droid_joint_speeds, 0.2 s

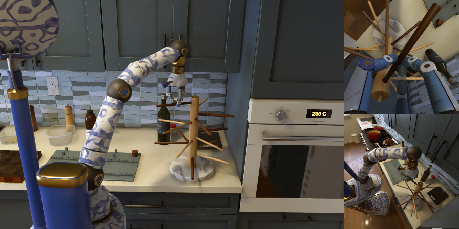R joints 28 26 -25 49 17 104 -70, 440 -309 381, 10 2 -100, 91 40 10, 6, tips 0 -18 147, 4 5 146, -7 5 144. Torso joints 576. Base. Camera -969 -372 906, 92 5 -38, 6 -100 1

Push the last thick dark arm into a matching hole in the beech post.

[-0.06, -0.03, -0.07, 0.09, 0.22, -0.25, 0.85, 1.00, 0.000, 0.000, 0.000, 0.000, 0.000, 0.000, 0.000, 0.000, 0.000, 0.000, 0.000, 0.000, 0.00]
